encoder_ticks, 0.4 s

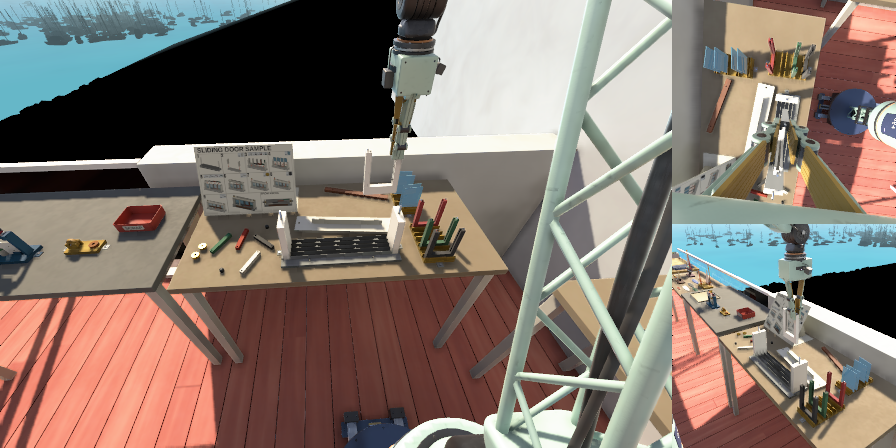R joints 1 21 100 -1 59 89, 734 -17 426, 0 -2 -100, -100 -1 0, 15. Torso joints 149. Base. Camera 62 205 783, 72 -5 -69, -7 -100 0
2057,2288,3182,2032,2719,3066,15,149,0,0,2048

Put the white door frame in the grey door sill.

1966,2282,3197,2046,2714,3150,0,149,0,0,2048
